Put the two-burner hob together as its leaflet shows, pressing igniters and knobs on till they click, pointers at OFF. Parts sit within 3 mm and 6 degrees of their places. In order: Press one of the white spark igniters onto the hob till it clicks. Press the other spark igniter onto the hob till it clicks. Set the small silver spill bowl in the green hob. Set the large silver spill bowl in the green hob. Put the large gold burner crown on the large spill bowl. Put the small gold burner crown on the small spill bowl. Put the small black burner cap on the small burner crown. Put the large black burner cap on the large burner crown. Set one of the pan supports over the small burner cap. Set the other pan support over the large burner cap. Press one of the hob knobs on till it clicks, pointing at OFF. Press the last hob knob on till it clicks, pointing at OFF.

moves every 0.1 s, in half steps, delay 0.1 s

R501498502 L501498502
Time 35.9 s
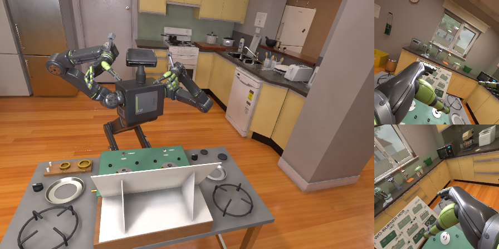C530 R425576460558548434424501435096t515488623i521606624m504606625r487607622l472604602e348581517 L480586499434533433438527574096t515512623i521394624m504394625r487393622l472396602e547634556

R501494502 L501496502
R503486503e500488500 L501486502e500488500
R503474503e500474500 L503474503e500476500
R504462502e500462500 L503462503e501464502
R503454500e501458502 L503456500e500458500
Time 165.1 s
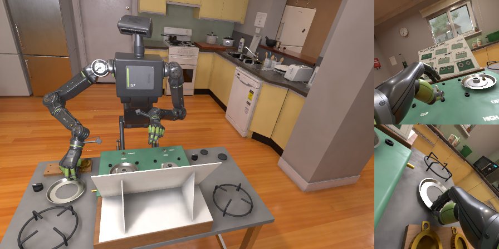C530 R386694436499598481492481402000t514537624i523550625m505553624r490542557l478541551e331635518 L473659476492567426462566565030t515476624i523431625m506431625r490460566l479461559e508669587

Rr499501499
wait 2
Lt500504501i500494502m500504498
Lt500515502i498483502m499517486
Lt500527501i496472500m499524469
Lt500530498i495472497m500520461
L502500499t500521496i494482496m501506470
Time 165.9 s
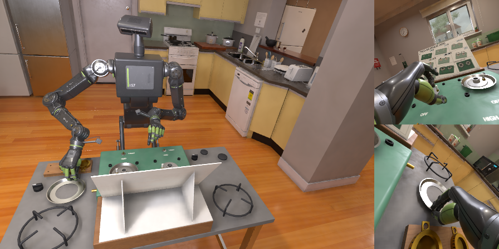C530 R386694436499598481492481402000t514537624i523550625m505553624r490542556l478542551e331635518 L473659476492567426462566565052t515497626i520407627m505453601r490460566l479461559e508669587

Lm501501485
Lt500504499m501501494
Lm500500495
hold
Lt500495501i499504501
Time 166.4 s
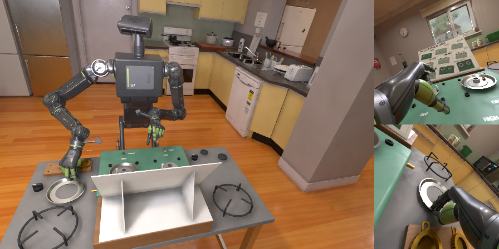C530 R386694436499598481492481402000t514537624i523550625m505553624r490542556l478542551e331635518 L473659476492567426462566565072t515512623i515395624m506457575r490460566l479461559e508669587

R497510505497502503500 L512504505501496502500t500488502i499518502
R497508505487502503500 L527508514502492506500t500485501
R498506507477502504500 L550514526503488513500t500488500i500507500e521492534
R498504507470502505500 L569520536506486519500t500498500i501500500
R498500507466502503500 L583524540508482522500t500489501i501514500m500500498r500500499l500500499
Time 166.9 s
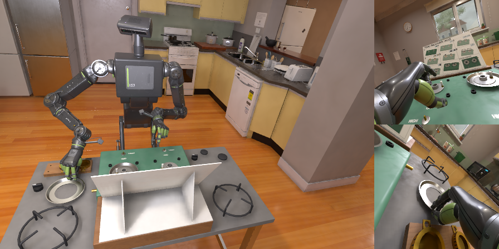C530 R385694437497595468492468406000t515539623i523551625m505553624r490542556l478542551e331637521 L480661480493568427454562563048t515496625i515410625m506456574r490460566l479461559e510669591

R500496506464500504500i495480490m500484491e505522530 L589526543508480522500t500495500i500504500m500501500r499500500l501500500
R502490506463500505500 L588524546508480522500t501483499i501513500m500500498r500500498l500500499
R502484506461500504500 L588522546508480522500t500503499i500494500m500500501r500500501l500500501e535472554
R502476506463500503500 L591522546508478522500r500500501e537468550
R502468506464500504500 L591520546508478522500e537464550
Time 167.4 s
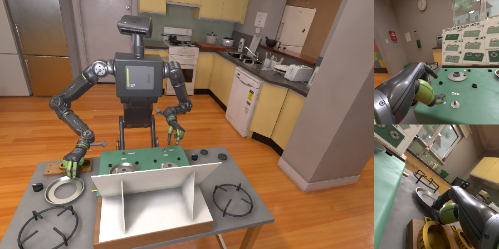C530 R385691437494579438494438422000t515541622i523552626m507553625r490542556l478542551e332643530 L504668492490572431431545557036t515488625i516418626m506456573r490460566l478461559e519662607

R518460509469496503500t505533481i495478489m498483490 L591520546508478522500
R539452515474490501500 L591520546508480522500
R560444518484484500500 L590522544508480522500t500501500
R576444522493478501500i494478488m498482488e500496487 L590526544510478521500e534456537
R586446524498476501500e503496482 L590530544510478521500e533456533
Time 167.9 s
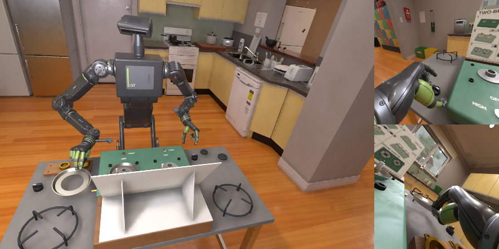C530 R395678440500563422501422437000t515542622i524552626m507554625r490542556l478542551e333646533 L528674504488574434414525545044t515494624i515413626m506456574r490460566l478461560e528651621

R589450524500476500500e510502481 L589532543508480522500e527456532
R592456525500474500500 L582534541507480520500e522460526
R594464525500474500500 L575532539508480519500
R596472526502474499500 L560526531506484516500
R597478528500474497500 L544518521503490510500
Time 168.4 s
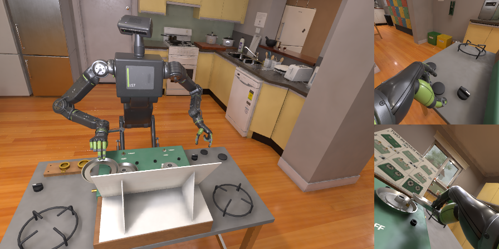C530 R421667447518563425515423439000t515542622i524552626m506554625r490542556l478542551e337647528 L550683515484576437404504529044t515494624i515413626m506456574r490460566l478461560e536640628

R599484527499474498500e542524478 L523510512502494506500
R599490527500476500500e546522474
R599496527500476500500e550522476 L500498500502500499500
R599498527500476500500e552520477 L499498498
R599500527502476499500t505532483m498481488e554518478
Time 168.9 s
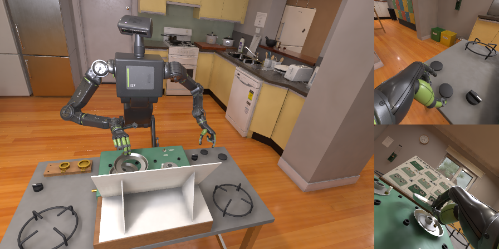C530 R449664454535563431529423443000t515542622i524552626m506554625r490542556l478542551e349654522 L554685518484577438403500526044t515494624i515413626m506456574r490460566l478461560e537637629

R597500528500474497500e556516476
R593502526500476500500e554512478
R585502523500478500500e554510480
R575504520500482497500e548506486
R564512520502484499500e542506488
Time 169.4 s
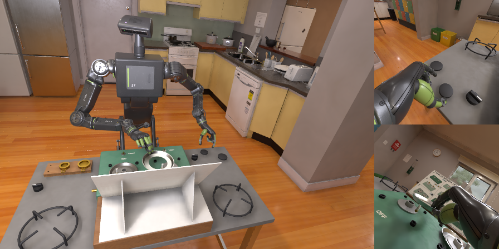C530 R475665462549564440540423451000t515542622i524552626m507554625r490542556l478542551e364658516 L554685518484577438403500526044t515494624i515413626m506456574r490460566l478461560e537637629

R551512514500486500500
R537510510500490500500
R522504508502494499500
hold
R498500501499498498500
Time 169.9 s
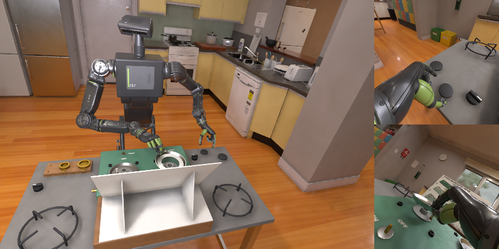C530 R487668465554564446544423454000t515542622i524552626m507554625r490542556l478542551e373659514 L554685518484577438403500526044t515494624i515413626m506456574r490460566l478461560e537637629

hold
Rm498480487
hold
hold
hold
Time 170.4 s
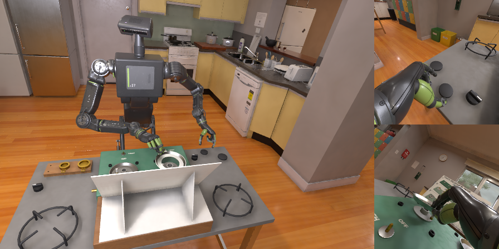C530 R487668465555564446545423455000t515542622i524552626m506554625r490542556l478542551e373659514 L554685518484577438403500526044t515494624i515413626m506456574r490460566l478461560e537637629

hold
R496498498 L496496501
R494498500
hold
hold
R494500500502502493500
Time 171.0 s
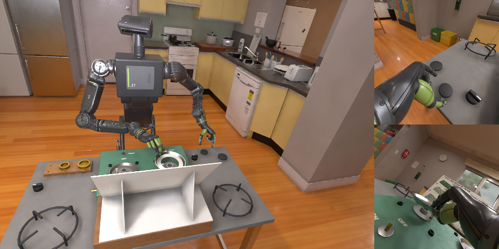C530 R486668465555564446545423454000t515542622i524552626m505554625r490542556l478542551e373659515 L554685518484577438403500526044t515494624i515413626m506456574r490460566l478461560e537637629

R490506498502502487500
R492518499502500490500
R497526500
R500524500e504504507
R500522500t506531483i493478488m499480486e504502505
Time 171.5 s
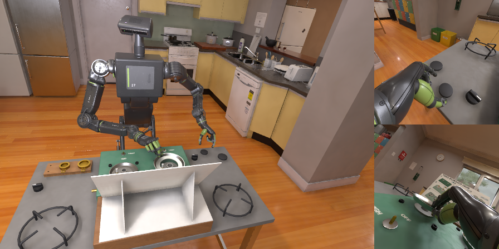C530 R485673465558561446540421453000t515542622i524552626m505554625r490542556l478542551e373662519 L554685518484577438403500526044t515494624i515413626m506456574r490460566l478461560e537637630

R499518498e505504506
R500516500e505506509
Re505504506 L497498500
hold
R499498498500500500500
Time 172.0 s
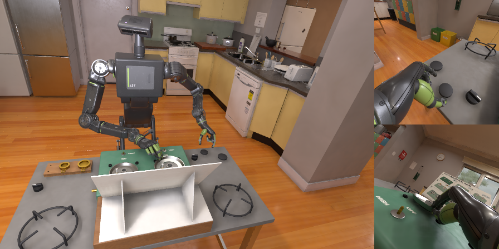C530 R486677465558561446540421453000t515541622i524551626m506554625r490542556l478542551e374663521 L554685518484577438403500526044t515494624i515413626m506456574r490460566l478461560e537637630

hold
hold
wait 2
R495500504
R494502505
R495506504
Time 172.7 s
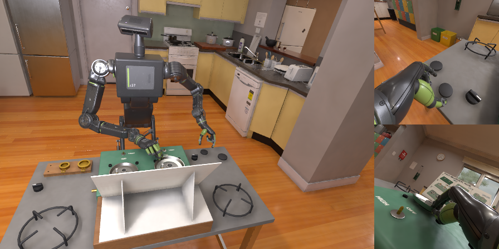C530 R486677465558561447540421453000t515541622i524551626m506554625r490542556l478542551e374663521 L554685518484577438403500526044t515494624i515413626m506456574r490460566l478461560e537637629

R497508503
R496508501
R497506500
hold
R498502501
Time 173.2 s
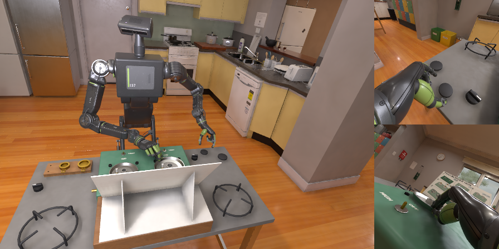C530 R485679466558561446540421453000t515541622i524551626m506554625r490542556l478542551e374663522 L554685518484577438403500526044t515494624i515413626m506456574r490460566l478461560e537637629

hold
Rt505530484i493477488m498479486
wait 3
Rt503516494i497488495m499489494
Rt501500500i501500500m500499500
Rt500498500i500502500m500502500
Rt500496500i500504500m500503499
Rt500491501i500510500m500505499r500499502l500499501
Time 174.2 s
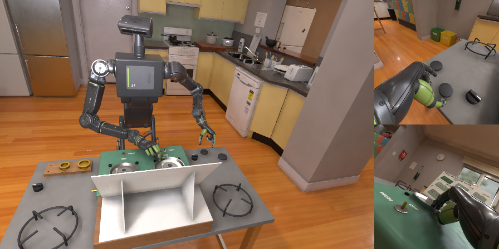C530 R485679466558561446540421453000t515541622i524555626m507557626r490542556l478542551e374663522 L554685518484577438403500526044t515494624i515413626m506456574r490460566l478461560e537637629

Rt500488502i500510499m500505499r501497503l501498505
Rt500485503i499505499r500499506l500499504
Rt499484503i499500499m500501500r500499504l501498504
R494498505t499482504l500499504
R486486512t499481504r500500502l501499504
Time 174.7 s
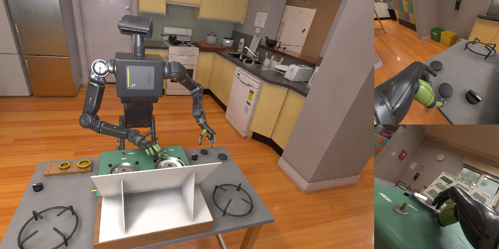C530 R485678466558561446539421453010t516537622i524563625m507562625r490540562l479539556e374663522 L554685518484577438403500526044t515494624i515413626m506456574r490460566l478461560e537637629

R479474515t499474502i500507500m500507500r500500502
R473462518t499476501r500500502
R462450514t500482499r500500502
R450440506t500501500r500500502
R441432498t500513500e437464472
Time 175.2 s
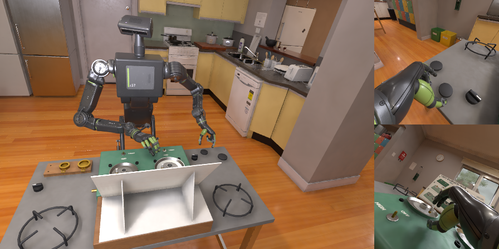C530 R478669469558561446540421453046t515508624i524569625m507569625r490540565l479539559e366661522 L554685518484577438403500526044t515494624i515413626m506456574r490460566l478461560e537637629

R436428496t500514500e434456469
R436430496t500510500e437454475
R441434495
R451446497
R466462497
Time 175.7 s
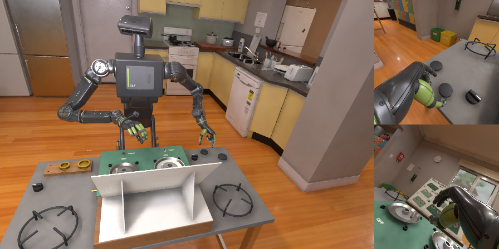C530 R461651468558561446540421453030t515524625i524570625m507569625r490540566l479539559e349650515 L554685518484577438403500526044t515494624i515413626m506456574r490460566l478461560e537637630

R480478498
R492490499
hold
R499500498
hold
Rt500499500i500502501
Rt500491501i499511502m499492496
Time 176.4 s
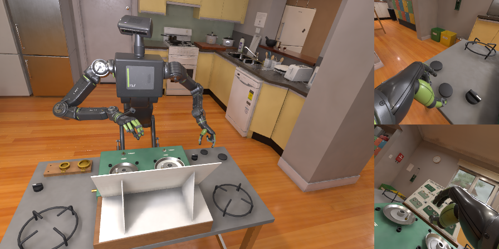C530 R458647468558561446540421453030t515525625i524570625m507569625r490540566l479539559e344646514 L554685518484577438403500526044t515494624i515413626m506456574r490460566l478461560e537637630

Rt500478502i496523502m498479478
Rt500470499i495528499m499478463
Rt500474497i494523496m502488461
Ri495512496m501497477
Rm500497490
